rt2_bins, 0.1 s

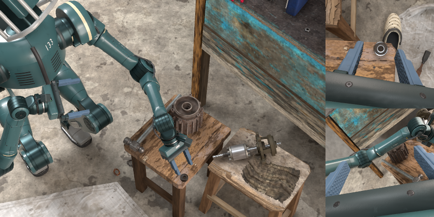R 337 39 781, 27 94 -23, 90 -33 -28, 110. L 639 247 468, 52 2 -86, 4 -100 0, 54. Camera 1269 -340 1997, -47 37 -80, 64 77 -2

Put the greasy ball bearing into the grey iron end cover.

0 128 128 128 128 128 128 0 128 128 127 128 128 128 152
